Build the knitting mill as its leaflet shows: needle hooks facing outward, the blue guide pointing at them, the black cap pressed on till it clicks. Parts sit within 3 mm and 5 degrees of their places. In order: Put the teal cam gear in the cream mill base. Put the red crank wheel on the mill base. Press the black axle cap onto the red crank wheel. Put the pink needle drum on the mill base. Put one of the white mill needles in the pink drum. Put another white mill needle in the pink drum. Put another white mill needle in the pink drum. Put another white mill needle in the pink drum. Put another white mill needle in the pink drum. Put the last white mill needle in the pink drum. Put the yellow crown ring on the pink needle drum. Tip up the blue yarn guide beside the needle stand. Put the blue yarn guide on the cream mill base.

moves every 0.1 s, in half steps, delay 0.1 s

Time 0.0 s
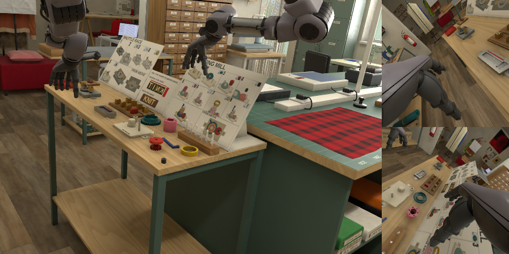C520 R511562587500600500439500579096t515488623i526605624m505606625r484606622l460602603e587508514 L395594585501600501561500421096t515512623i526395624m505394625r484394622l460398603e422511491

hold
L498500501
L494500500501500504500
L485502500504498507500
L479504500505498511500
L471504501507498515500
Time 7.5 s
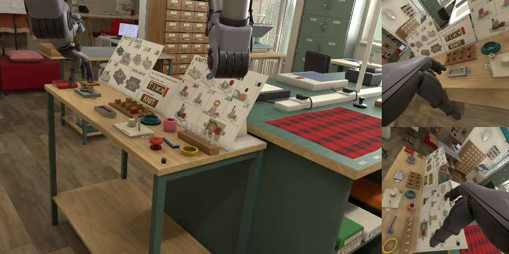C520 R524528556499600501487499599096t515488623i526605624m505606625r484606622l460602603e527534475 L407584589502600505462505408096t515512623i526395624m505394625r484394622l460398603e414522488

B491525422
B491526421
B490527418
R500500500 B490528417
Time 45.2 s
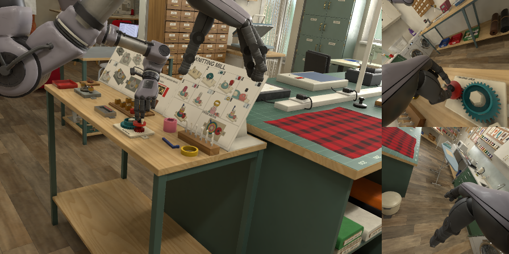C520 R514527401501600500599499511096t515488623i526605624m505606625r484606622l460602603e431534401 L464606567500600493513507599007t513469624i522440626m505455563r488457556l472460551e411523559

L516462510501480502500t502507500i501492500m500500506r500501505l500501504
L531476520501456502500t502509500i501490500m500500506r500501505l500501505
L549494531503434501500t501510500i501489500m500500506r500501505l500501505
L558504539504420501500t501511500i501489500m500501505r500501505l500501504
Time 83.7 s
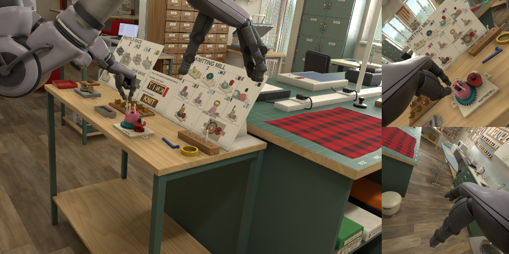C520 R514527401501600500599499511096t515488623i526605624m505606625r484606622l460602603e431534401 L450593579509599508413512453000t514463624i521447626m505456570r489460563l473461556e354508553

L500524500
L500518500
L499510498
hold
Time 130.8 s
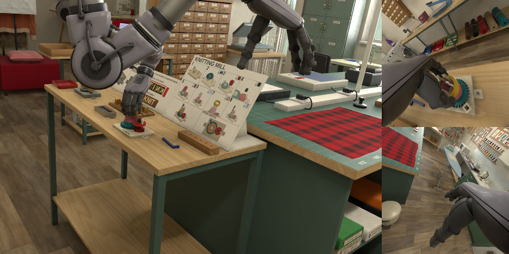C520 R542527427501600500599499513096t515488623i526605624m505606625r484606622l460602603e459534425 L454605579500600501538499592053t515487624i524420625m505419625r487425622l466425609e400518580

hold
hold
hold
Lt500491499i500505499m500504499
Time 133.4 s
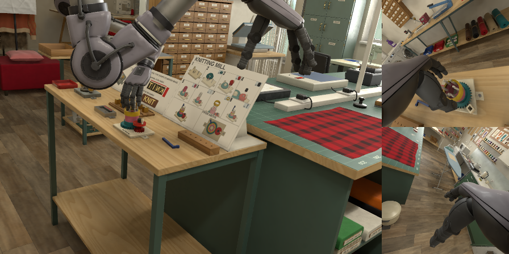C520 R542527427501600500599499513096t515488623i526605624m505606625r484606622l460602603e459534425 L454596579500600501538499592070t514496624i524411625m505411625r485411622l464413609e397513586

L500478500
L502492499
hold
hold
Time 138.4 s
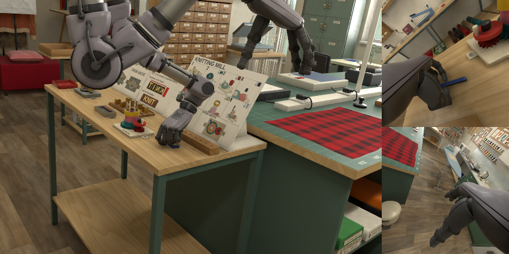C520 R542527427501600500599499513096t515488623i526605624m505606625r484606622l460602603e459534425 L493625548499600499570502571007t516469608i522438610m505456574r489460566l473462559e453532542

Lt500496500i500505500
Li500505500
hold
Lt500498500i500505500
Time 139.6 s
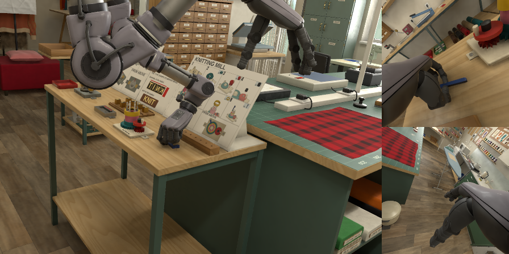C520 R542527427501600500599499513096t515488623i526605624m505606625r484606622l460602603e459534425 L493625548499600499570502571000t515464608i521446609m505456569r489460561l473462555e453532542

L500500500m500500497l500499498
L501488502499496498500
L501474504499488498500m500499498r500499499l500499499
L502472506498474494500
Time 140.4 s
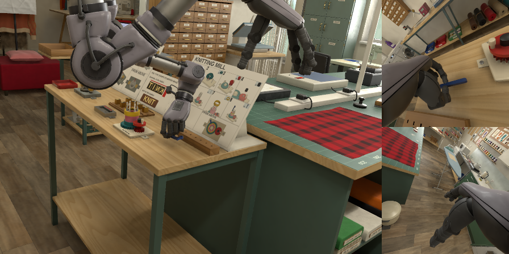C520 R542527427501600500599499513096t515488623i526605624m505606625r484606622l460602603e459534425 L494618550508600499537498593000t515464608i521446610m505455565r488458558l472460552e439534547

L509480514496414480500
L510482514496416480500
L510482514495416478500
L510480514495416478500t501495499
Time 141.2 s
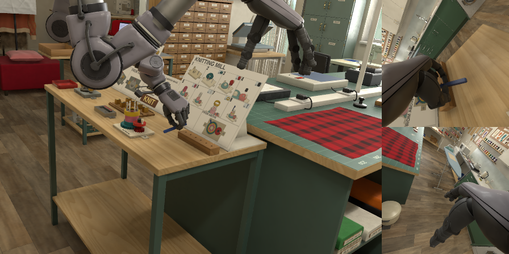C520 R542527427501600500599499513096t515488623i526605624m505606625r484606622l460602603e459534425 L499611556526595515427509567000t515464608i522446610m505455565r488458558l472460552e403530548

L501536502503484495500
L500528500
L500516500
hold
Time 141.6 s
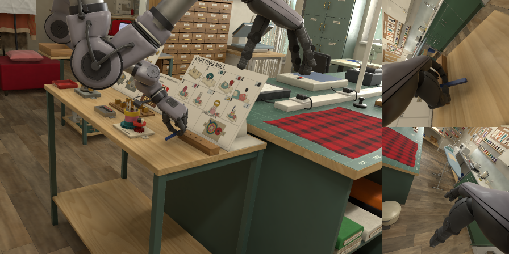C520 R542527427501600500599499513096t515488623i526605624m505606625r484606622l460602603e459534425 L500617557527594519419511558000t515464608i521446610m505455565r488458558l472460552e403531543

hold
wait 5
L502506499
L502514499498498501500
L502514499
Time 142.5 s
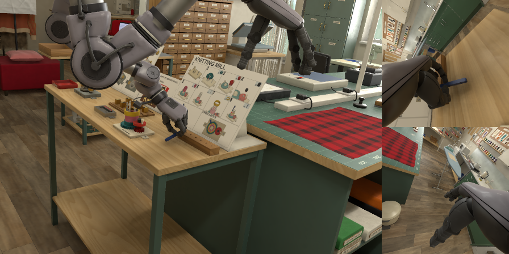C520 R542527427501600500599499513096t515488623i526605624m505606625r484606622l460602603e459534425 L500618557527594519419511558000t515464608i521446610m505455565r488458558l472460552e404531543

L501512502500498500500
hold
L502502499
hold
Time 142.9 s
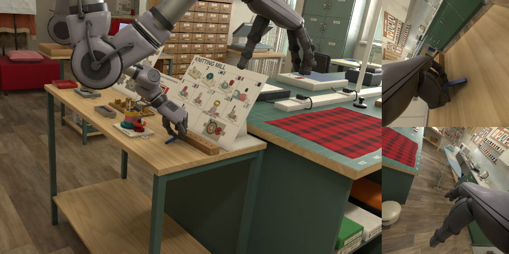C520 R542527427501600500599499513096t515488623i526605624m505606625r484606622l460602603e459534425 L500621557527595519419511557000t515464608i521446610m505455565r488458558l472460552e405531543

hold
Lt502497499i500503498
L500500500t501499499i500501499
Lt500501500i500499500
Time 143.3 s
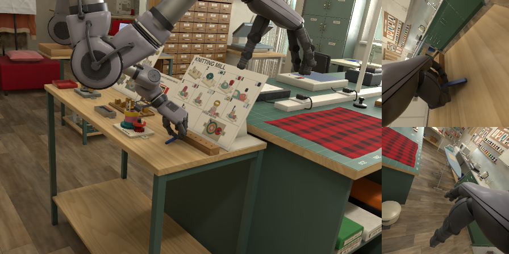C520 R542527427501600500599499513096t515488623i526605624m505606625r484606622l460602603e459534425 L500621557527595519419511557000t516464608i521446610m505455565r488458558l472460552e406532543

hold
Lt500501500i500499500
Lt500501500i500499500
L500498500t500503500i500497500
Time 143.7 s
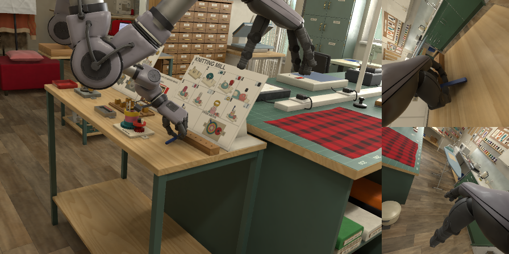C520 R542527427501600500599499513096t515488623i526605624m505606625r484606622l460602603e459534425 L500621557526595519419511557001t515465608i522444610m505455565r488458558l472460552e406532543

Lt500506500i501493500m500501503r500501502l500501502
Lt500505500m500501505r500501505l500501504
Lt500502500m500500506r500501506l500502505
Lm500500506r500501505l500501504
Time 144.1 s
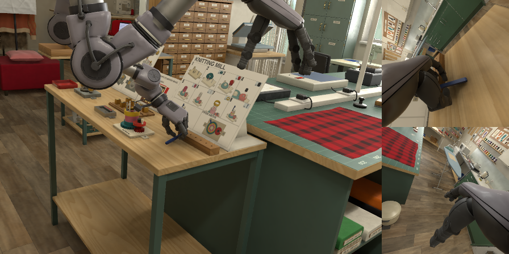C520 R542527427501600500599499513096t515488623i526605624m505606625r484606622l460602603e459534425 L500620557526595519419511557008t515470608i522438610m505456568r489459561l473461555e405532543

Lr500500503l500501503
Lm500500503r500500502
L500498500
L500496500m500500501
L500490500
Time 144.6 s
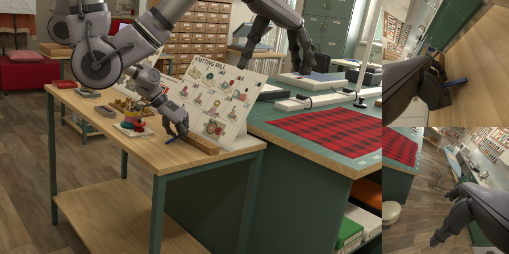C520 R542527427501600500599499513096t515488623i526605624m505606625r484606622l460602603e459534425 L500620557527595519419511557008t515470608i522437610m505456574r489460565l473463559e405531543

L500484500
L500478500
L498474501
L500484500
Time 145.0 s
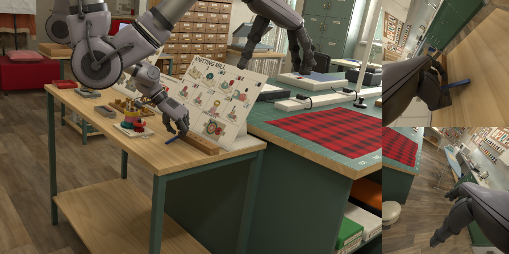C520 R542527427501600500599499513096t515488623i526605624m505606625r484606622l460602603e459534425 L500617557527595519419511557008t515470608i522437610m505456574r489460566l473463559e404531543

L500494500
hold
hold
hold
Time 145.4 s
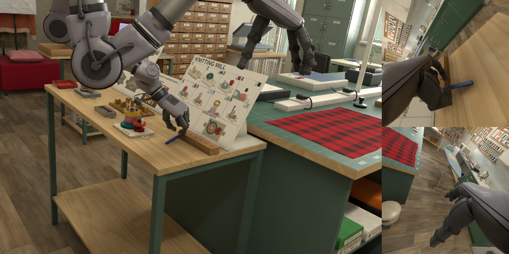C520 R542527427501600500599499513096t515488623i526605624m505606625r484606622l460602603e459534425 L500615557526595519419511557008t515470608i522437610m505456574r489460566l473463559e402531543

Lt500503504i500496506
Lt499514512i501483514
Lt500526516i503468515
Lt501532511i503468508
Lt500528503i502476500
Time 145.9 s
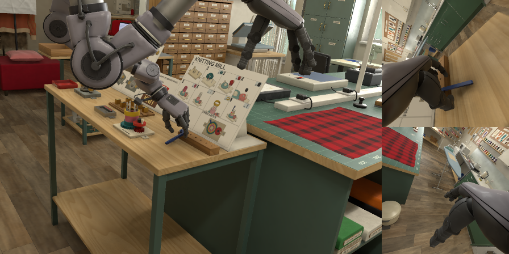C520 R542527427501600500599499513096t515488623i526605624m505606625r484606622l460602603e459534425 L500615557526595519419511557040t515489623i524412626m505456574r489460566l473463559e402531543

hold
Lt500508498
hold
hold
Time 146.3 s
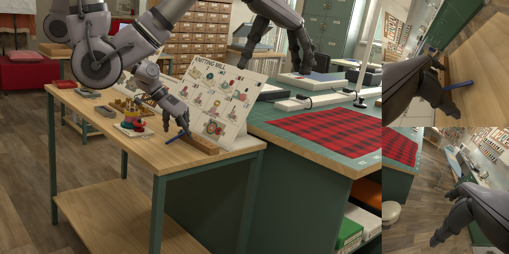C520 R542527427501600500599499513096t515488623i526605624m505606625r484606622l460602603e459534425 L500615557526595519419511557071t515511623i526395624m505456574r489460566l473463559e402531543

L503494503488500510500t500493501i499507501
L509486508476498524500t500489501i499511501
L517478514462498539500t500487501i499512501
L517476516451498551500t500488500i499511500
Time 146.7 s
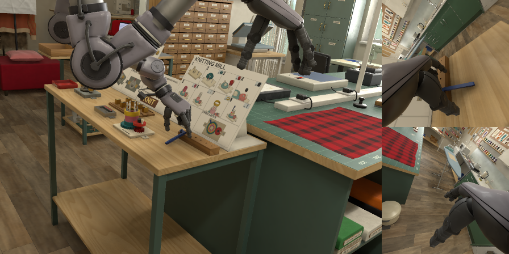C520 R542527427501600500599499513096t515488623i526605624m505606625r484606622l460602603e459534425 L501613557515599507417508555058t515503624i525404626m505456574r489460566l473463559e405531547

L518476517448498556500t500489500i499510500
L515480516450498555500t500489500i499511500
L510496512464498538500t500489500i499511500
L506512506481498520500t500489500i499511500
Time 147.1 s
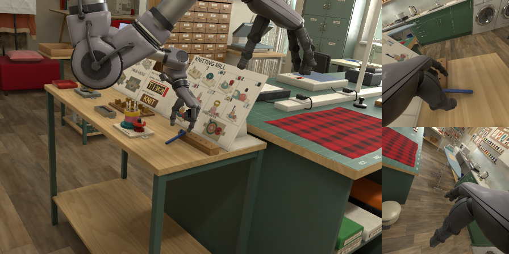C520 R542527427501600500599499513096t515488623i526605624m505606625r484606622l460602603e459534425 L503609559477593473416495554038t515490624i524418626m505456574r489460566l473463559e423531562

L500518500492500509500t500490500i499511500
L501510497497500503500t500492500i499511500
L500506500t500493500i499511500
Lt500492500i500506500
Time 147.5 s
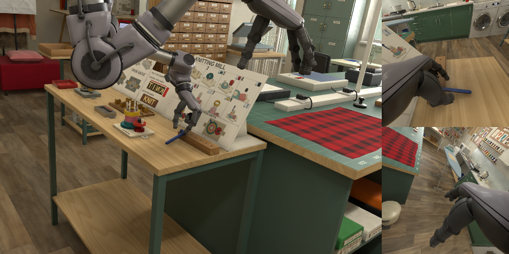C520 R542527427501600500599499513096t515488623i526605624m505606625r484606622l460602603e459534425 L503611559471590467416493554019t515478624i522432626m505456574r489460566l473463559e430531564

L500500500t500501500
Lt500496499i499507498m500500499r500500499l500500499
Lt499500500i500502500m500501500r500500501l500500501
Lt500496500
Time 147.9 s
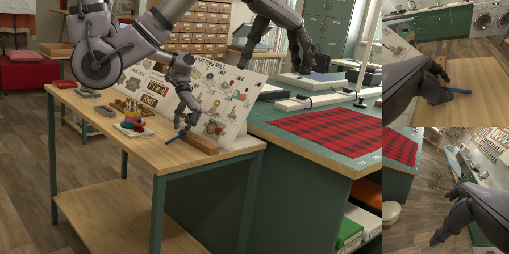C520 R542527427501600500599499513096t515488623i526605624m505606625r484606622l460602603e459534425 L503611559472590467416493554011t515474624i522439625m505456574r489460565l473463559e430531564

Lt500497501m500500501r500500501l500500501
Lt500498500i500502499
Lt500498500i500499500
hold
L500502500
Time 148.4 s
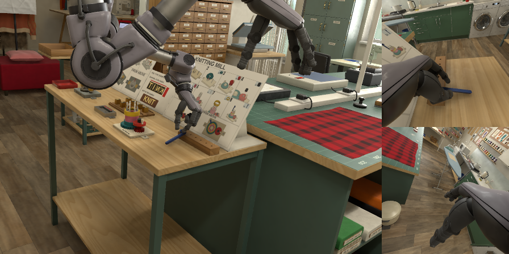C520 R542527427501600500599499513096t515488623i526605624m505606625r484606622l460602603e459534425 L503611559472590467416493554008t515471624i522439625m505457575r489460566l473463560e430531564

L502514499
L504524499
L504524499
L502518499
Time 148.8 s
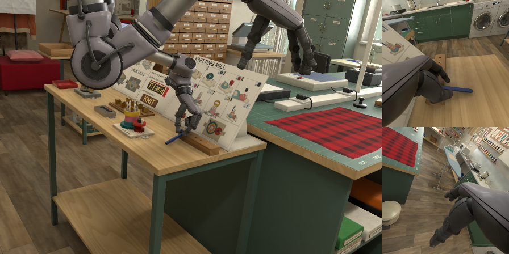C520 R542527427501600500599499513096t515488623i526605624m505606625r484606622l460602603e459534425 L503615559471590467416493553008t515470624i522437626m505456575r489460566l473463560e433531564

L500508500
hold
hold
hold
Lt500497500i500504500
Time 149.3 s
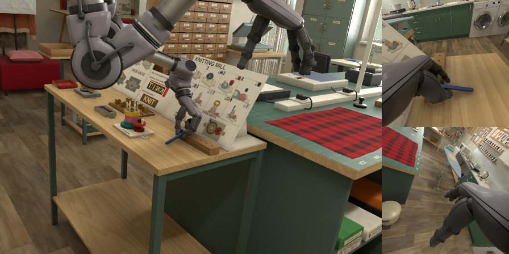C520 R542527427501600500599499513096t515488623i526605624m505606625r484606622l460602603e459534425 L503616559472590467416493553008t515470624i522437626m505456575r489460566l473463560e434531563

Lt500496500i500505500
Lt500496500i500506500
Lt500496500i500506500
Lt500496500i500506500
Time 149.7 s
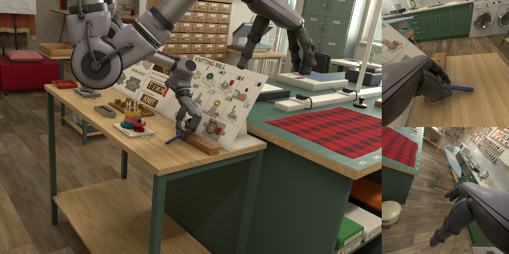C520 R542527427501600500599499513096t515488623i526605624m505606625r484606622l460602603e459534425 L503616559472590467416493553001t515466624i521443626m505456575r489460566l473463560e434531563

Lt500496500i500506500
Lt500498499i500504498
Lt500494498i499507497m500500498r500500498l500499498
L500502500t501493497i500507496m500500497r500500497l500500497
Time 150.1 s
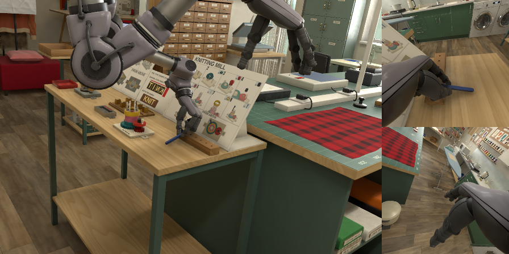C520 R542527427501600500599499513096t515488623i526605624m505606625r484606622l460602603e459534425 L503616559472590467416493553000t515465625i521446626m505456575r489460566l473463560e434531563

Lt501491497i499508497m500500497r500500497
Lt501492498m500500497r500500497l500500498
Lm500500497r500500497l500500498
Lm500500497r500500497l500500498
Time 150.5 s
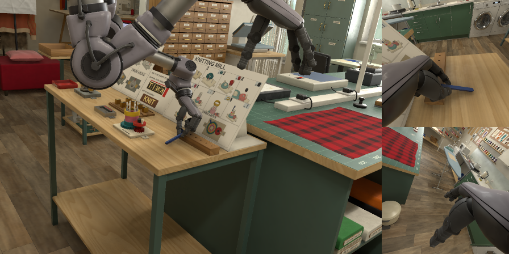C520 R542527427501600500599499513096t515488623i526605624m505606625r484606622l460602603e459534425 L503617559472590467416493553000t514464624i521446626m505456571r489460562l473462556e434531563

L498492501
L499480503502498499500t502493498m500500497r500499497l500499498
L494470506507492502500
L485464511514482504500
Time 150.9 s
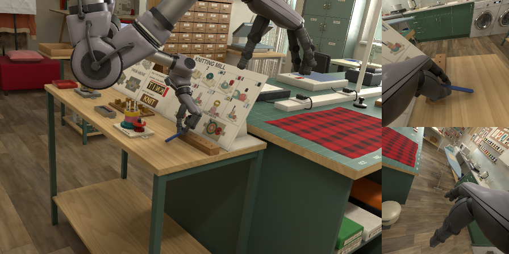C520 R542527427501600500599499513096t515488623i526605624m505606625r484606622l460602603e459534425 L503614559472590468415492552000t514464624i521446626m505456567r488459559l473462554e432531563

L472458517523468507500m500499498r500499499l500499499
L457452524535452510500
L450446528543440512500
L447444531548436512500
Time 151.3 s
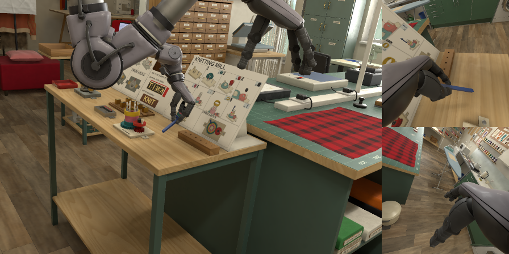C520 R542527427501600500599499513096t515488623i526605624m505606625r484606622l460602603e459534425 L496604564473594480405478523000t515464624i521446626m505455565r488458557l473461553e415531561

L447442533550434512500
L447442533550434514500
L447444533551434516500
L448444535553434515500
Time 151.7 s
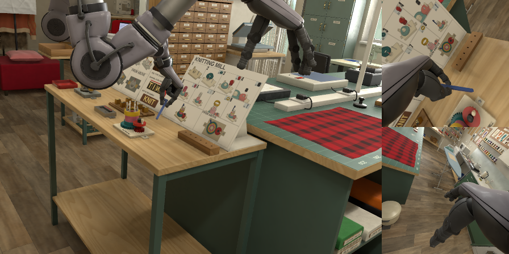C520 R542527427501600500599499513096t515488623i526605624m505606625r484606622l460602603e459534425 L484591573469595500411471466000t515464624i521446626m505455565r488458557l472461553e400530546

L448444535553434515500
L448446535551434516500
L449444537551432518500
L451446536551434518500
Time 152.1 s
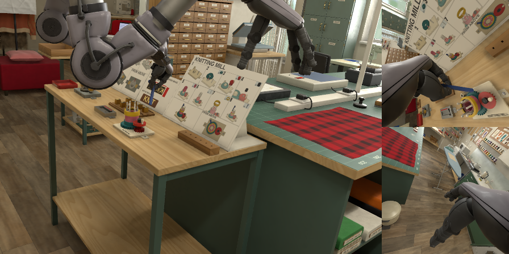C520 R542527427501600500599499513096t515488623i526605624m505606625r484606622l460602603e459534425 L472579581455588516443486419000t515464624i521446626m505455565r488458557l472461553e401530531

L449444537552436513500
L445442538552440507500
L450464534545452503500
L466506525530470503500
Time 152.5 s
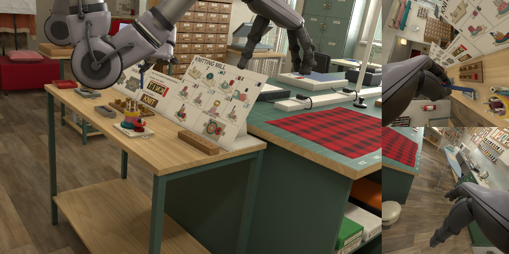C520 R542527427501600500599499513096t515488623i526605624m505606625r484606622l460602603e459534425 L460566590441578523485518403000t515464624i521446626m505455565r488458557l472461553e407532533

L483538514518482503500
L495554506508488504500
L501562502502490506500
L500562500500492506500
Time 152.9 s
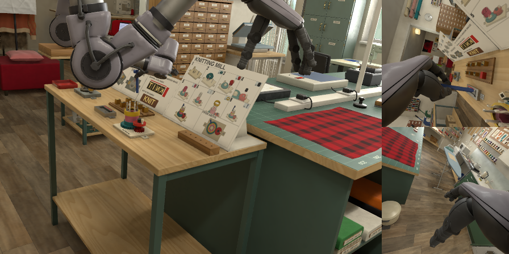C520 R542527427501600500599499513096t515488623i526605624m505606625r484606622l460602603e459534425 L457575593436573524498529404000t515464624i521446626m505455565r488458557l472461553e409532537

L502562499499492504500
L502562499499492504500
L503556501499492503500
L501548502499494503500
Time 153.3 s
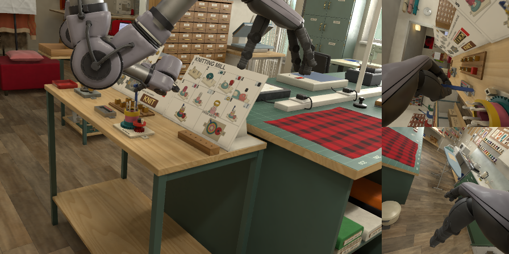C520 R542527427501600500599499513096t515488623i526605624m505606625r484606622l460602603e459534425 L457588592432570520503530405000t515464624i521446626m505455565r488458557l472461553e416534538

L500536500499496503500
L500520500
L502508499
hold
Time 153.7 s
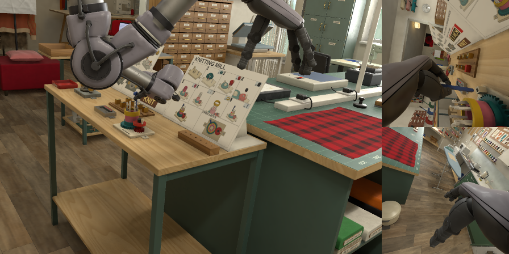C520 R542527427501600500599499513096t515488623i526605624m505606625r484606622l460602603e459534425 L457595593430569517505529405000t515464624i521446626m505455565r488458557l472461553e421535539

hold
hold
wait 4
L500506500501500497500
L501510502505498496500t503492498l500499499
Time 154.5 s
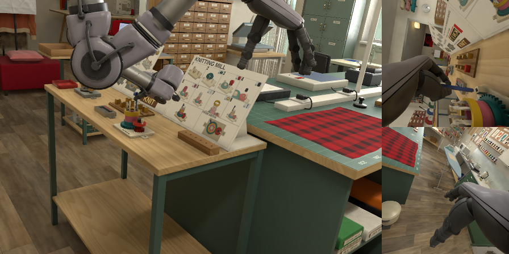C520 R542527427501600500599499513096t515488623i526605624m505606625r484606622l460602603e459534425 L457595592431570517505529404000t515464624i521446626m505455565r488458557l472461553e421535539

L500510500
L500510500
L500512500
L500510500
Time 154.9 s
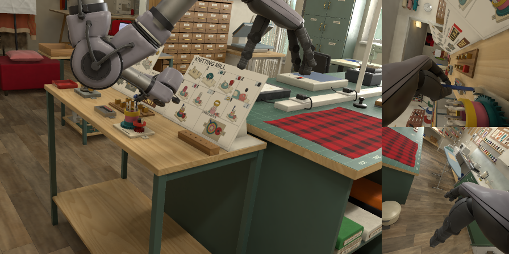C520 R542527427501600500599499513096t515488623i526605624m505606625r484606622l460602603e459534425 L457597593431570518507531405000t515464624i521446626m505455565r488458557l472460552e422535539

hold
hold
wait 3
L497498499
L497494499
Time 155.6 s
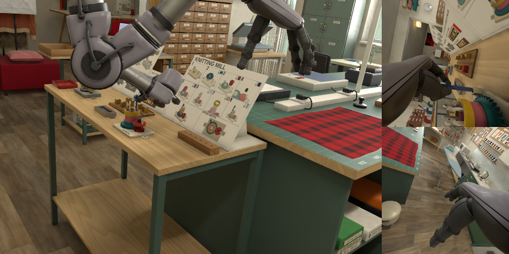C520 R542527427501600500599499513096t515488623i526605624m505606625r484606622l460602603e459534425 L457598593431570518507531405000t515463624i521446626m505455565r488458557l472460552e422535539

L500490500
L501488502
L500492500
hold
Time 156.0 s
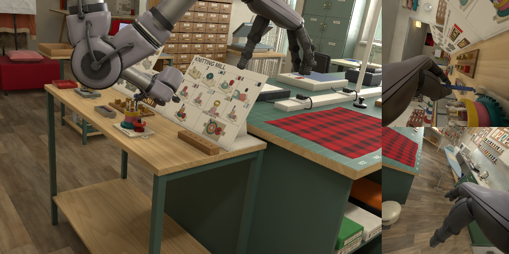C520 R542527427501600500599499513096t515488623i526605624m505606625r484606622l460602603e459534425 L457596593431570518507531405000t515464624i521446626m505455565r488458557l472460552e421535539

hold
hold
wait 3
L502502499496502501500
L504504499492502502500
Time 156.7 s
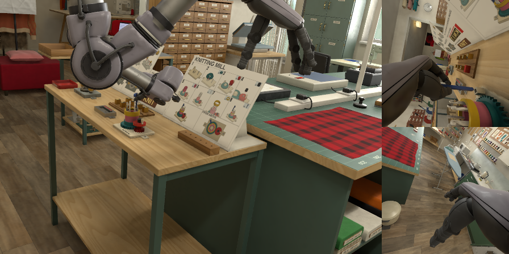C520 R542527427501600500599499513096t515488623i526605624m505606625r484606622l460602603e459534425 L457596593431570518506531405000t515464624i521446626m505455565r488458557l472460552e421535539

L502506499
L501508502
L500510500
L502508499
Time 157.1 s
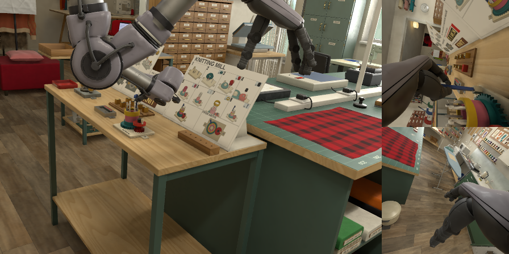C520 R542527427501600500599499513096t515488623i526605624m505606625r484606622l460602603e459534425 L457597592431570516505528404000t515464624i521446626m505455565r488458557l472460552e422535539

hold
hold
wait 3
L497498499
L497492499
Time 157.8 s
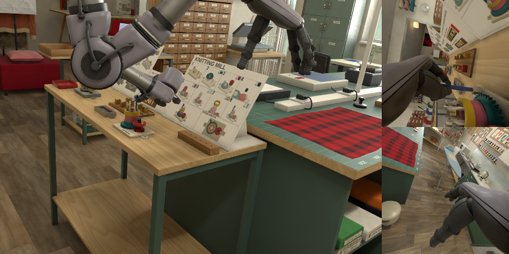C520 R542527427501600500599499513096t515488623i526605624m505606625r484606622l460602603e459534425 L457598593431570517506528404000t515464624i521446626m505455565r488458557l472460552e422535539

L500490500
L501488502
hold
hold
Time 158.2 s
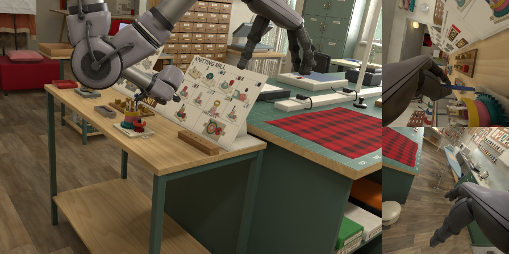C520 R542527427501600500599499513096t515488623i526605624m505606625r484606622l460602603e459534425 L457596592431570517505528404000t515464624i521446626m505455565r488458557l472460552e421535539

hold
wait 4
L498504501
L496508501
L498510501
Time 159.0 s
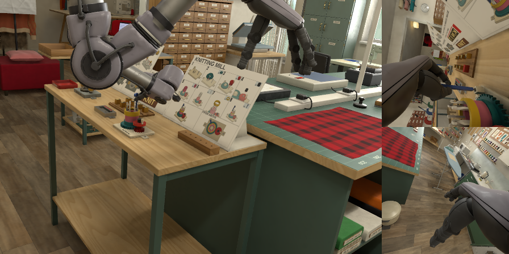C520 R542527427501600500599499513096t515488623i526605624m505606625r484606622l460602603e459534425 L457596593431570517505528404000t515464624i521446626m505455565r488458557l472460552e421535539

L500508500
L500508500
L500508500
hold
